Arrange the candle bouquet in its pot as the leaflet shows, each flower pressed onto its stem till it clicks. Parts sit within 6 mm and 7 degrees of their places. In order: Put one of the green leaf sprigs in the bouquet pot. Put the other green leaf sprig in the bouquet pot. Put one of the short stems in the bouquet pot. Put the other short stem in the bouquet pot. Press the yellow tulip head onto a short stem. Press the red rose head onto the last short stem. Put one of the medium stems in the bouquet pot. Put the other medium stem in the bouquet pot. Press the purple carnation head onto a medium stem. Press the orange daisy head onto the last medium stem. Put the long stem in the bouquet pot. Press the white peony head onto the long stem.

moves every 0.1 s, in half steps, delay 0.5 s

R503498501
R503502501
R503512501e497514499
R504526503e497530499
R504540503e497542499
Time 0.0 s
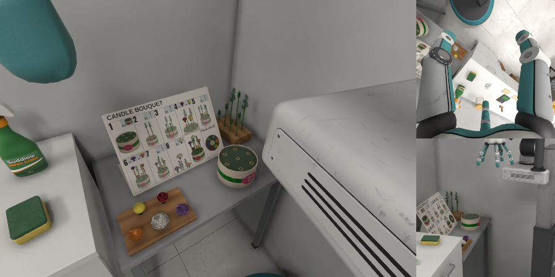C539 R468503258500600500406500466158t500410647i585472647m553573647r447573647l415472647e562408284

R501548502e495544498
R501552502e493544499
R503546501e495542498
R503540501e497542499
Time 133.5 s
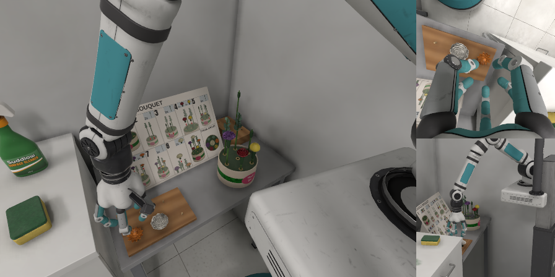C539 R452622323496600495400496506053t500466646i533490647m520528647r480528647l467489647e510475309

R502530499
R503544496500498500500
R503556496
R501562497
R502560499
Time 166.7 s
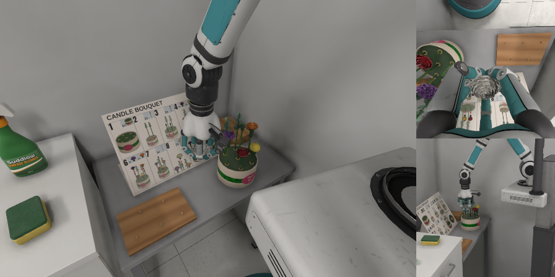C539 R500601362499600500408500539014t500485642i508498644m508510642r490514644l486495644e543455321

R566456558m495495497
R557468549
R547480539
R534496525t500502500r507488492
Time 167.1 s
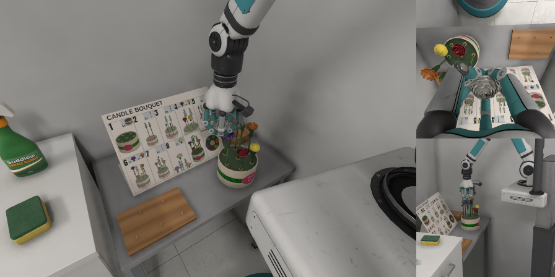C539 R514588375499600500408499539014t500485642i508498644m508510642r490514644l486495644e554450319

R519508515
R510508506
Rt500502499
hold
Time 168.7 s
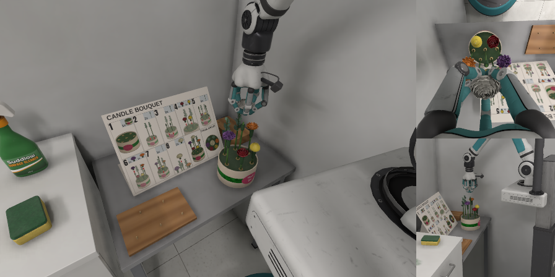C539 R532582391500600500408500539014t500485643i508498645m508511642r490514644l486495644e562450322

R503510496i486506490l512507492
R503510496i485506490
R504508498m496494496
R504510498m496494495
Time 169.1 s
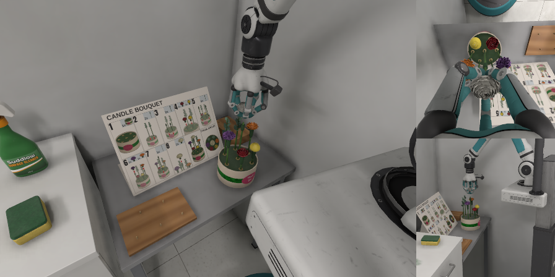C539 R532584390500600500408500539014t500485643i508498644m508511642r490514644l486495644e561450323

R504510498i486506490
R502510499
R502510499r506488493
R502508499
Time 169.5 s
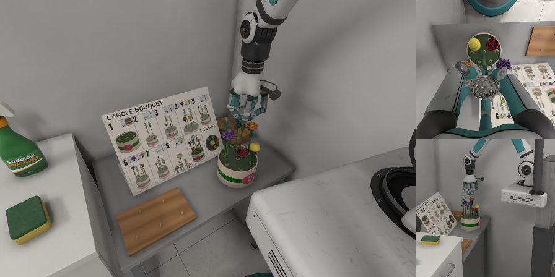C539 R532587389500600500408500539014t500485643i508498644m508511642r490514644l486495644e560451324

R504508498
R504508498l512508492
R504508498m496494496
R502508499t500501499
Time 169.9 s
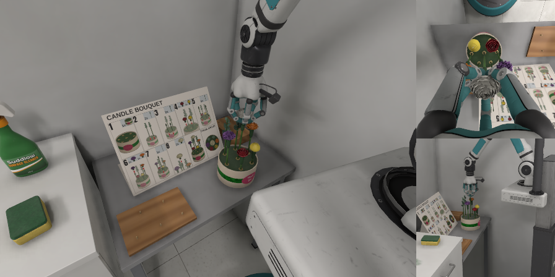C539 R532589389500600500408500539014t500485643i508498644m508511642r490514644l486495644e560452326

R502510499
R504512498
R503514496l512507492
R504514495
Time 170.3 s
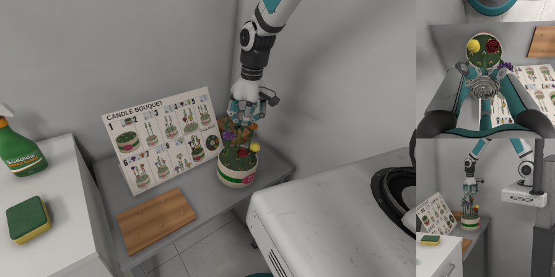C539 R532591389500600500408500539014t500486643i508498644m508510641r490514644l486495644e559452327

R503516496
R504512498
R502498499500500500500l512507493
R504498498
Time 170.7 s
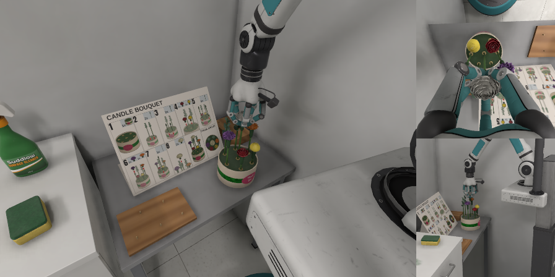C539 R532592390499600500408499539013t500486642i507498644m507510641r490514643l486495643e559453328

Ri486507490l513507492
hold
hold
hold
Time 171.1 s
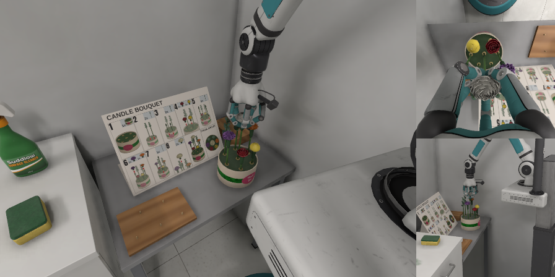C539 R532593389499600500408499539013t500486642i507498644m507510641r490514643l486495643e559453329

hold
R500500500
R501500502r507489493
R504500503t500501500
R509500500
R512500496
R512500496
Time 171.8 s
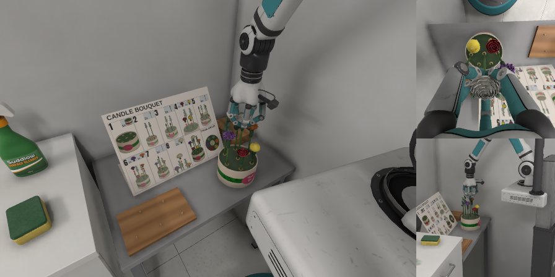C539 R532593389500600500408499539013t500485642i507498644m507510641r490514643l486495643e559453328

hold
hold
hold
R502498499
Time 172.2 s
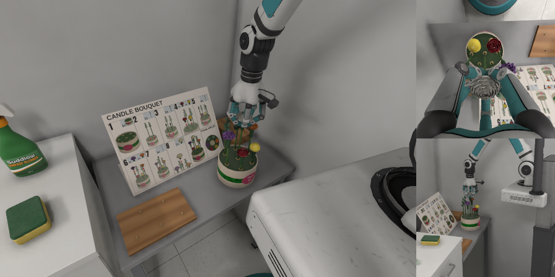C539 R532593390500600500408499539014t500485643i507498644m507510641r490514643l486495643e559453329

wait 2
R504498498
hold
Ri487507491
R502498499
Rr506489493
Ri490505493m497496497r504492495l509505494
Rt500501500i497502498m499499499r501498499l503501499
Rt500499500i501500500m500501500r500501500l499500500
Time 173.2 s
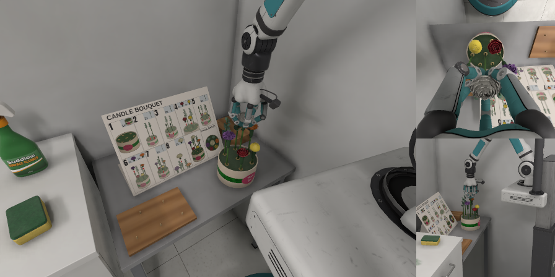C539 R533593390499600500408499539014t500485643i508498644m508510642r490514643l486495643e559453328

hold
Rt500499500i501500500m501500500r499500500l499500500
Rt500498500m501501500r499500500l499500500
Rt500496500i503499500m502502500r498502500l497499500
Rt500490501i511496500m506508502r494508501l491497501
Rt500486503i519494501m509512504r492511502l487496502
Rt500485503i522493502m511515504r491512502l485495502
Rt500486502i519493502m510514503r491512502l486496502
Rt500487501i516495501m509513501r492511501l487496501
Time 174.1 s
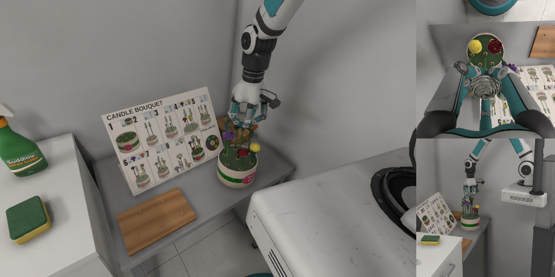C539 R533593390500600500408499539018t500483643i510497645m509512642r489516644l484495644e559453328

Rt500489500i512496500m507510500r493509500l489497500
Rt500494500m504506500r496505500l493498500
Rr499502500
hold
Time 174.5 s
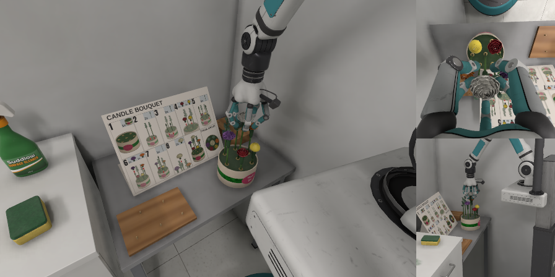C539 R533593390500600500408500539049t500467646i528491646m518525646r481527646l470490646e559453328

R502496499
R504490498
R504478498
R505466497
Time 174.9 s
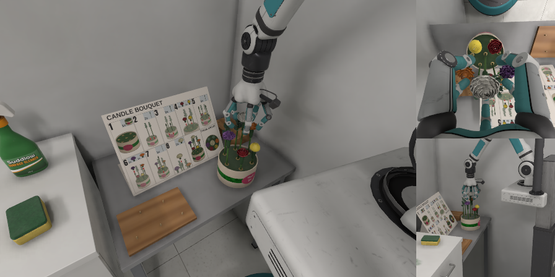C539 R533593390500600500408500539074t500455647i542486646m526536646r474537647l458487646e559453328

R504454498
R504442498
R503432494
R512424476
R522422455
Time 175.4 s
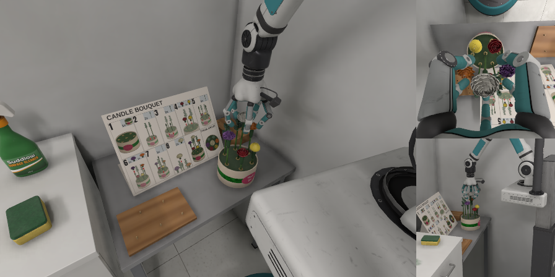C539 R533591390500600500408499539074t500455647i543486646m526536646r474537647l458487646e560452327

R528432438
R530446432
R527460439497500499500
R523472450
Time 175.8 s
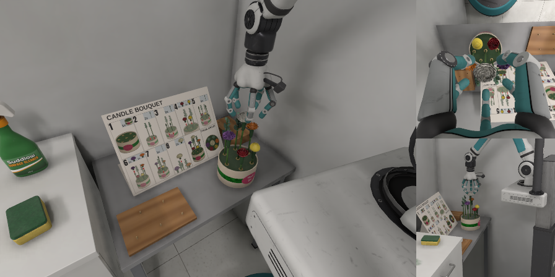C539 R533579389499600500408499539074t500455647i543486646m526536646r474537647l458487646e563448319

R516482462
R512488476
R505494488
hold
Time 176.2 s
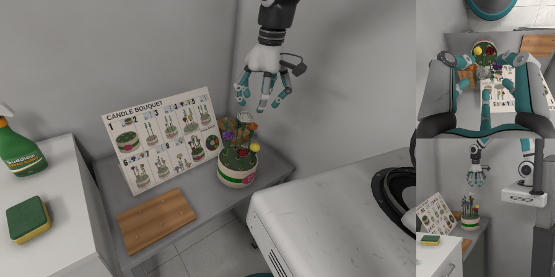C539 R538565378499600501408499539074t500455647i543486646m526536646r474537647l458487646e571443301

hold
hold
hold
hold
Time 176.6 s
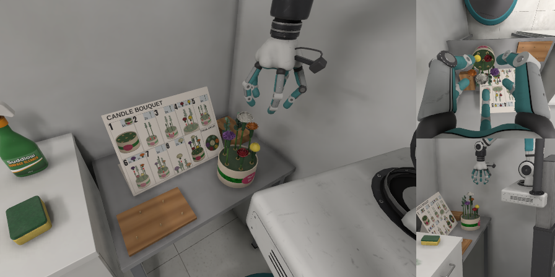C539 R542561369500600500408500539074t500455647i543486646m526536646r474537647l458487646e575442291

hold
hold
hold
hold
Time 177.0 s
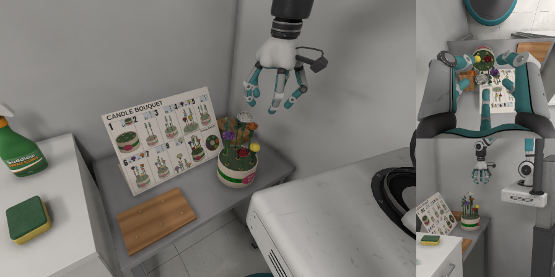C539 R541561369500600500408500539074t500455647i543486646m526536646r474537647l458487646e575442291

hold
hold
hold
hold
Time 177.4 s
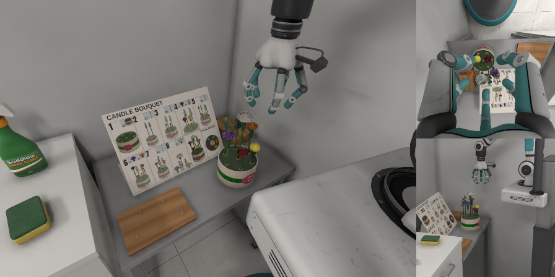C539 R541561369500600500408500539074t500455647i543486646m526536646r474537647l458487646e575442291

hold
hold
hold
hold
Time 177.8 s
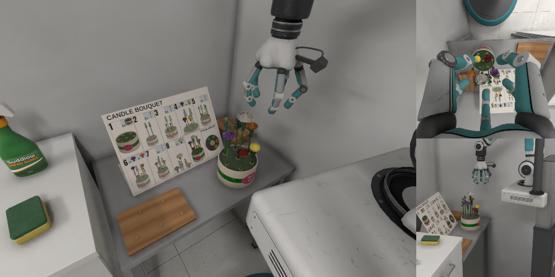C539 R541561369500600500408500539074t500455647i543486646m526536646r474537647l458487646e575442291

done
